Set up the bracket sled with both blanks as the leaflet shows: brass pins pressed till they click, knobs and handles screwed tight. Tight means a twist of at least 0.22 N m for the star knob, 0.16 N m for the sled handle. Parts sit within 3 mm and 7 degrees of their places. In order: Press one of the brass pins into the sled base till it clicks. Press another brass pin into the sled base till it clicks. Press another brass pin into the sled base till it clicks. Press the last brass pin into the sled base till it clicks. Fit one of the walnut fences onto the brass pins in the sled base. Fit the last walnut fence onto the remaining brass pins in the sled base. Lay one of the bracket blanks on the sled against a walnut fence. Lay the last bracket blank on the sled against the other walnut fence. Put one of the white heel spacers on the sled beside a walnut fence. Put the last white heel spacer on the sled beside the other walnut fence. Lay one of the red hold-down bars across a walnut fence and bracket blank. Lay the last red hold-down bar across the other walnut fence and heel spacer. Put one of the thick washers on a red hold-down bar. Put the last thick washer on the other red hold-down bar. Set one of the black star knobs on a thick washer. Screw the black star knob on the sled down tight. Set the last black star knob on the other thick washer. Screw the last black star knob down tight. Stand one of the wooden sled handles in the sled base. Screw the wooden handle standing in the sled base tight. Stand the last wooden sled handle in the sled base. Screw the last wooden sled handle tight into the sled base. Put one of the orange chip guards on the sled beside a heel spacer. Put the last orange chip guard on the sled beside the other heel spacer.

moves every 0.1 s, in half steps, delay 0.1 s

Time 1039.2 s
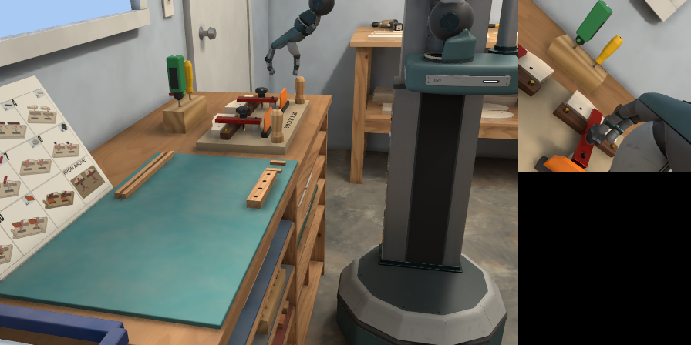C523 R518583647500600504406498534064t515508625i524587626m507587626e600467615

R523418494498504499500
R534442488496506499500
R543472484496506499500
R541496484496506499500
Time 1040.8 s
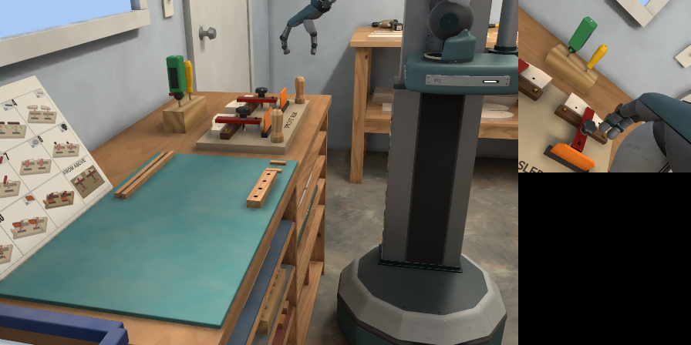C523 R530569642500600500408500540070t515504624i524589626m507589626e621461606

done
